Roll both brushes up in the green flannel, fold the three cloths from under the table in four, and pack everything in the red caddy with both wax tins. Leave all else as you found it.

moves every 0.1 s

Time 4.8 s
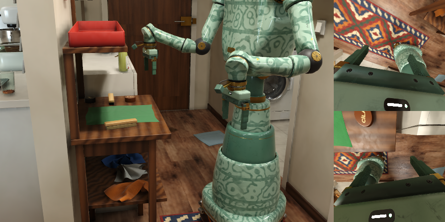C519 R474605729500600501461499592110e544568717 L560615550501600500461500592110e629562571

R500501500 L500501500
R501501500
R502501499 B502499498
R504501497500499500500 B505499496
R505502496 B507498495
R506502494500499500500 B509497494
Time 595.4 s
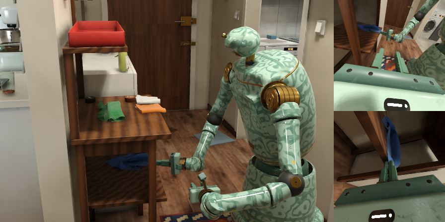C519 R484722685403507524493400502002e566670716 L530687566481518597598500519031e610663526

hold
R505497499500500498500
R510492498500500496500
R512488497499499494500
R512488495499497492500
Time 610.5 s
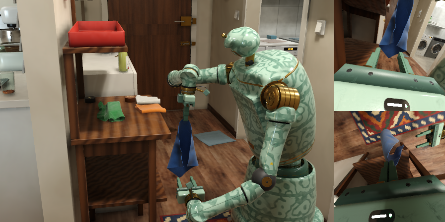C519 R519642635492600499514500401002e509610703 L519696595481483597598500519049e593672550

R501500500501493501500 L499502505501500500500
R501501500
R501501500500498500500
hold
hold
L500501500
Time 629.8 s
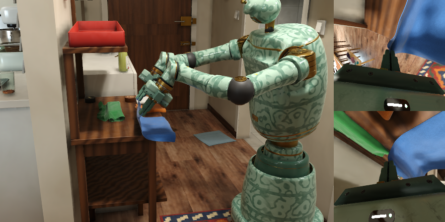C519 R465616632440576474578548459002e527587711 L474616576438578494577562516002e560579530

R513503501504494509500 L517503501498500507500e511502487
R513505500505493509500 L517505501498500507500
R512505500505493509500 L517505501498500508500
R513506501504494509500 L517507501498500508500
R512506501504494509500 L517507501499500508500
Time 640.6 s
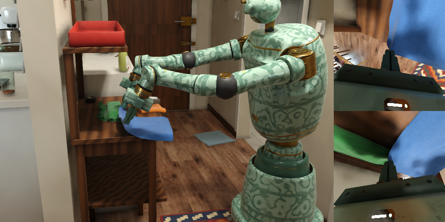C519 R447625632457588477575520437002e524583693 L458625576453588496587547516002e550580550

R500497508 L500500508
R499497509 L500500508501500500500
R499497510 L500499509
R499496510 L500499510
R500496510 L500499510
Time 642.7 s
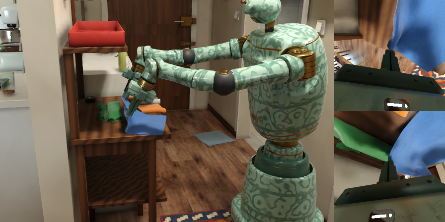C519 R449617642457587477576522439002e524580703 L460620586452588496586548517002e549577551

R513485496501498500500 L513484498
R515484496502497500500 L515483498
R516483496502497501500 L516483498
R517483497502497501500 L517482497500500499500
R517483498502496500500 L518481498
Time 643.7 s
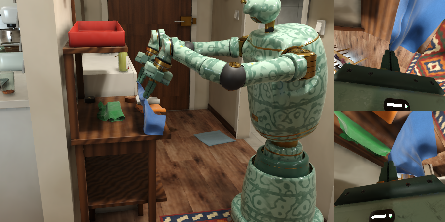C519 R467597639460589478584527453002e524571709 L478600584455589497588545518002e554568537

R523482500504493499500 L522479499500500496500
R524482501504494498500 L522479499500500496500
R524483502504494498500 L523481500501500497500
R524484502503493498500 L524482500501500497500
R525485502503493499500 L524483500500500496500
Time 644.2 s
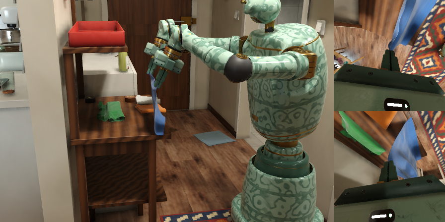C519 R477588639464591479589527464002e524564712 L488590583459591498589541518002e557560532

R525486503504494498500 L524484501500500496500
R526487503504494497500 L524485502501500496500
R527488503503493496500 L526486502501500495500
R527488504503493496500 L528487502501500494500
R525491505503494496500 L526489503501501494500
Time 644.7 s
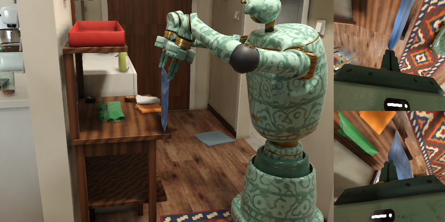C519 R492580640471594480594524478002e526557715 L503581584466594499592533518002e561551528

R521494504503495497500 L522492503501500494500
R515499503502496497500 L516498502
R510505502 L510504502500500497500
R506512501501499499500 L506512501
R504517501 L505517501
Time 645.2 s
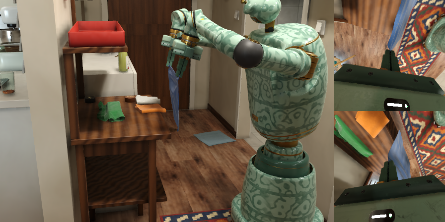C519 R499581641476595481596521484002e527555717 L510580585472596500594527518002e563548527

R503520501 L504520500
R503519501 L502520500
R502512501 L501513500
R501505500
L501501500
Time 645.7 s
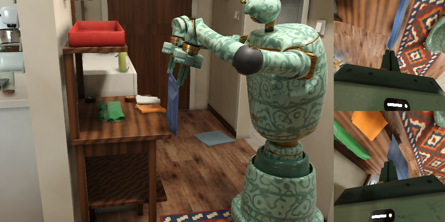C519 R500588642476595482596521484002e526560718 L511588585472596500595527518002e563553525

hold
hold
hold
hold
hold
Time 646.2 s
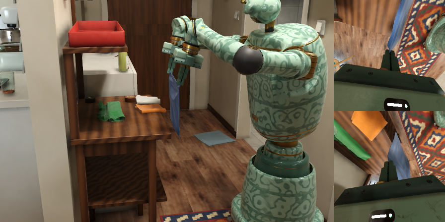C519 R500588642476595482596521484002e526560718 L511588585472596500595527518002e563553525

hold
R498504500 L499504500
R496507500499501501500 L496507500500500501500
R494509500 L494510500
R493509500499501501500 L493510500500500502500
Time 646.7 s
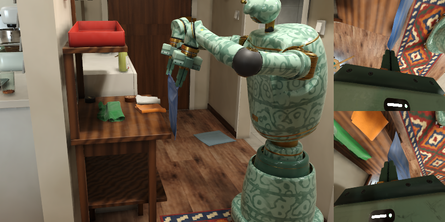C519 R499590642475595481596522483002e526562718 L509590585472596500594528518002e562555526

R491509499499502501500 L493509499499500502500
R490509498499502501500 L491509498499500502500
R489508497499502501500 L489508498499500502500
R487507497498502502500 L487508497500500502500
R486507497498503502500 L486507497500500502500
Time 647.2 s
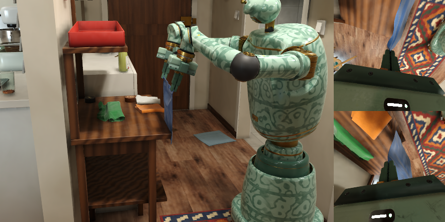C519 R494594641473594480595523480002e526566717 L505594585469595499593531518002e561559527

R484507497499503502500 L485506497499500503500
R483506496499503502500 L484506497499500503500
R483507496498503502500 L483507497500500503500
R484507496498503502500 L483508496500500503500
R484508497498503503500 L483508496499500503500
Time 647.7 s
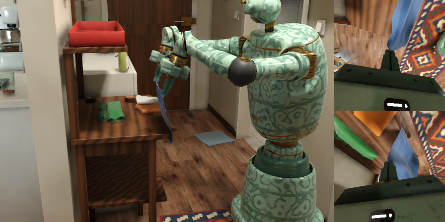C519 R484597639469593479593525473002e525570714 L495598583465593499592535518002e559563529

R484509496498504503500 L484508497499500504500
R484509497498504503500 L484509498499500504500
R484509497498504503500 L484509497499500504500
R485509496497503503500 L485509497500500504500
R485509496497503503500 L486509497500500504500
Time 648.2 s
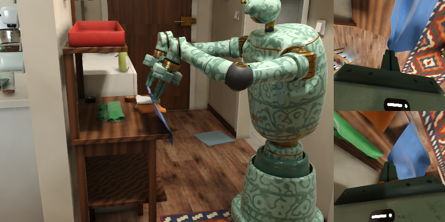C519 R475602637463590478590529466002e525574711 L486602581459591497590541517002e558568531

R485509497498503502500 L486508497499500503500
R485508497498504502500 L486508497499500503500
R487507497498503503500 L486507497499499504500
R488507497498503503500 L487507497500500504500
R488507498498503503500 L488507497499500503500
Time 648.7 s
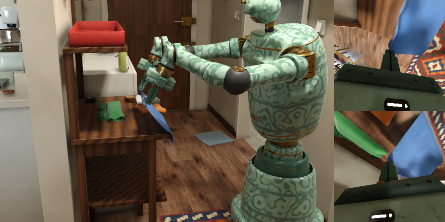C519 R467606635458588477586531460002e524578708 L479606580454589496587546517002e557572533

R488506498498502502500 L489506498499500503500
R490506498498502502500 L490506498499500503500
R491505497498502502500 L491505498500500503500
R493504498499502502500 L493504499
R496502499 L496503500
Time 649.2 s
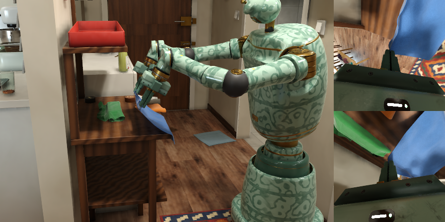C519 R462608634455586476584532456002e524580706 L474609579450587496585550517002e556574535

hold
L501500500500500501500
L501500500
hold
hold
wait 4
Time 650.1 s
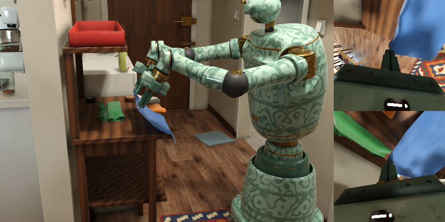C519 R462609634454586476584532456002e524580706 L473609578450586496585550517002e556574535

R497503500499501500500 L497502500
R494505500499502500500 L494504499
R493506499499503500500 L493506499
R494506499499503500500 L493506499
R494506499498503500500 L494506499
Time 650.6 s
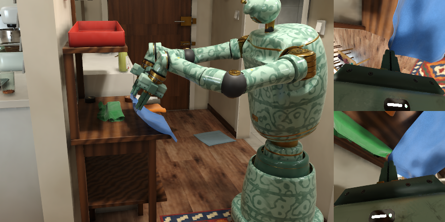C519 R459611634454586477582531452002e524581704 L470611578450586496585550517002e555575537

R494506500498503499500 L493506500
R493505500499503499500 L493506500
R494505500499503500500 L494505499
R497503499 L497503499
L499501500
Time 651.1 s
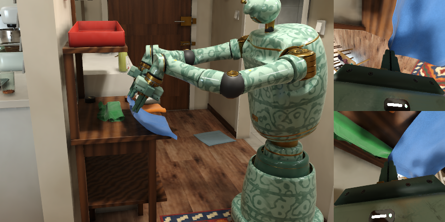C519 R456613634454585477580530448002e524582702 L467613578450586496585550517002e554576539

R500500500
hold
hold
hold
hold
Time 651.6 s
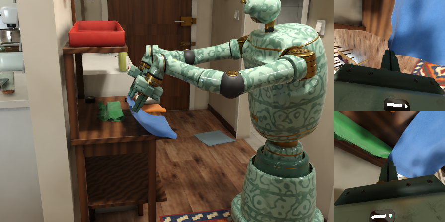C519 R455613634453585477580530448002e524582702 L467613578450586496585550517002e554576540

hold
hold
hold
hold
hold
R498502500499501499500 L498502500
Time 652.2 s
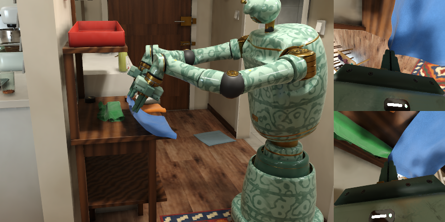C519 R455613634453585477580530448002e524582702 L467613578450586496585550517002e554576540

R495503500499503499500 L496503500
R494504500499503499500 L495504500
R494504500499503499500 L495504500
R494504500498503499500 L495504500
R494504499 L495503501499500500500
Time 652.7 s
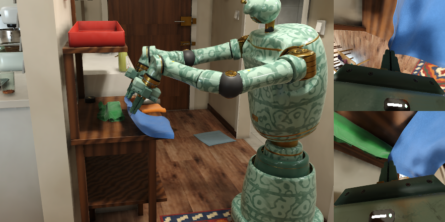C519 R453615634454586477579527444002e524582699 L465615578450586496585550517002e553577542

R496503500499502500500 L497502501
hold
hold
hold
hold
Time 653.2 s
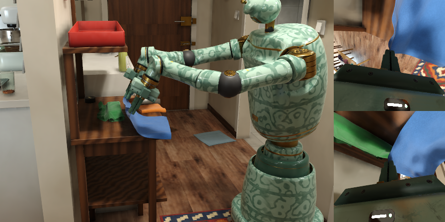C519 R451615634454586477577526442002e524582699 L463615578450586495585550516002e552577543

hold
hold
hold
R504498501500499501500 L502498500
R507495501501498502500 L505496500500499501500
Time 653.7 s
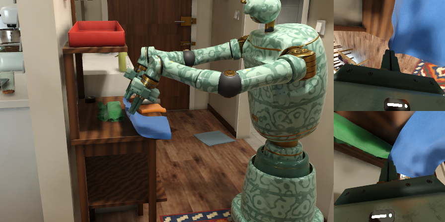C519 R452615634454586477578526443002e524582699 L463615578450586495585550516002e552577543

R510494501501497503500 L507494500500499502500
R511493500501496503500 L508494501500500503500
R511494501502496503500 L509495502
R512494502502496504500 L510495501500500502500
R512496502502496505500 L511496501500500503500
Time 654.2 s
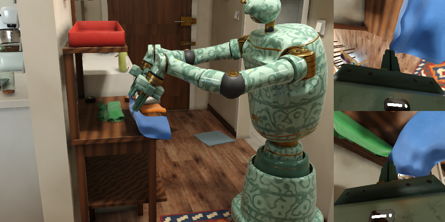C519 R456612634451584476579532448002e525582704 L467612578447585495583553517002e554576538

R512498502502496505500 L511496502499500503500
R512499502502496504500 L511498502499500503500
R513499502501496504500 L511499502499500504500
R512500502502496505500 L512500502500500504500
R510500502502496505500 L512500502500500504500
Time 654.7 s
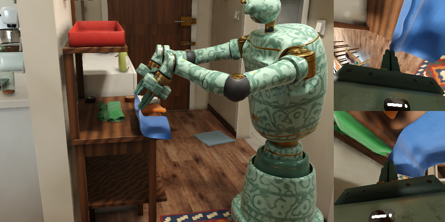C519 R463610635445580475580541456002e526584710 L473610579441581494579559516002e557577533

R509500502502496505500 L511500501499500504500
R508500502502497504500 L510500502499500504500
R508501501501497503500 L509500502499500503500
R506501501501497503500 L507500501499500502500
L504501500
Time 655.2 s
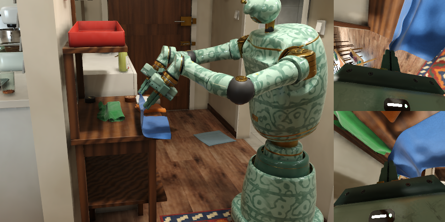C519 R467610636441577474579547461002e528585714 L478610580437577493576563515002e560579530

L502501501500500501500
hold
R501500500
hold
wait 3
R503500500501500502500 L502501499500501501500
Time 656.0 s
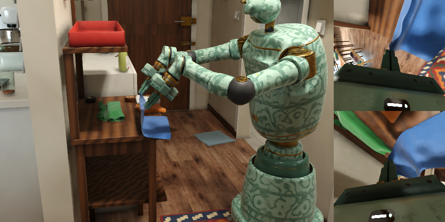C519 R467610636441576474579548462002e528585714 L478610580436577493575564515002e560579530

R505500500502499503500
R507500500502499503500 L503501499499501502500
R508501500502499503500 L504501500499502503500
R508501501502499504500 L504503500499502503500
R508500501502499504500 L504503499500502503500
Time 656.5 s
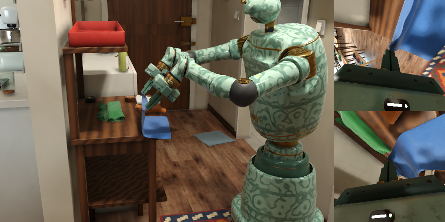C519 R470610636437574475577554465002e528586716 L479611580433574494573567513002e562580528

R509500501502499504500 L505503499500502503500
R510501500503498505500 L505502500499502504500
R510501500503498505500 L506503500499502504500
R509502501503498505500 L506504500499502504500
R509503501504498505500 L506505500499502504500
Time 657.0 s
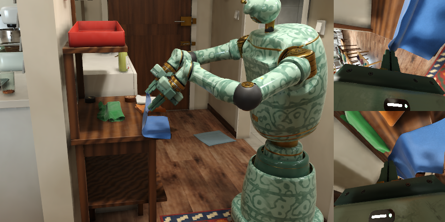C519 R475610636432569477573562470002e529587717 L482612579428570496569572509002e565583525

R509505501504498506500 L507506501499502504500
R509507501504498506500 L508507500500502504500
R509508501504498505500 L508507501500502505500
R509509501504498505500 L508507501499502505500
R509510502504498506500 L507508501499501505500
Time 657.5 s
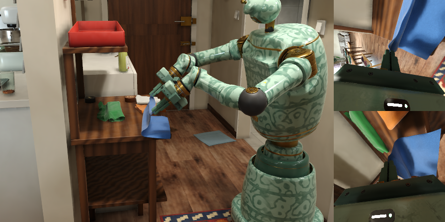C519 R479613637426564479568570478002e530589718 L486615580423564498564577506002e569586522

R509510501503498506500 L507508501500501504500
R508509501503498505500 L507508501500501504500
R508509501504498505500 L507508500499500504500
R508509501504498505500 L507508500499500504500
R508509501503498505500 L506508500500500504500
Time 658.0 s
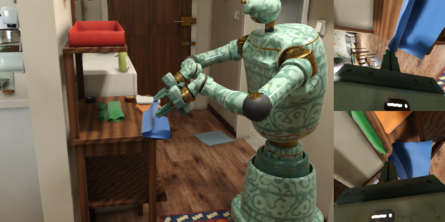C519 R483618637421558480561578485002e532593719 L489619580419558498558581505002e572591520

R507509501503497505500 L506508501500500504500
R507509500503497505500 L506508501500500504500
R507509500503498505500 L506508500499500504500
R506509500503498505500 L505508500499500504500
R505509501503498504500 L505508501500500503500
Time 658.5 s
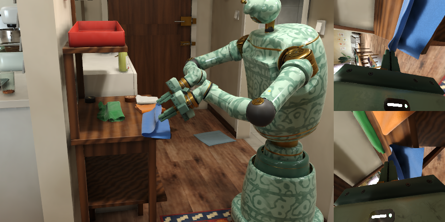C519 R487622637417552479554584492002e534596720 L492623580415552498552585504002e575595519

R505508501502498504500 L504507501500500503500
R505508501502498503500 L504507500
R504507501502499503500 L504507500500500502500
R503506501502499503500 L503506500500500502500
R502504500
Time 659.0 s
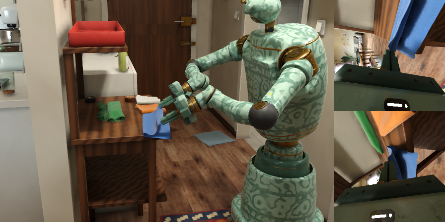C519 R489626637415548479550587497002e535598721 L494626581413549498549587504002e577597519

hold
hold
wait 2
R502502500500500501500 L502502500500500502500
R503504500501499502500 L503504501
R504506501502499503500 L505506501499500503500
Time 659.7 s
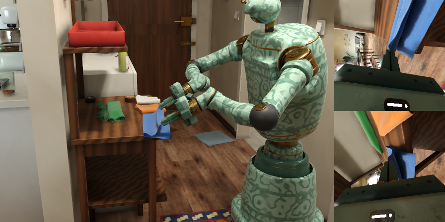C519 R489627637414547479548588498002e535599721 L494627581412548498547588504002e578598519

R504507501502499503500 L505507501499500503500
R505507501502499504500 L505508500500499504500
R506508500502499504500 L505508500500499504500
R506509501502499504500 L506509501499500504500
R505509501501499504500 L506509501499500504500
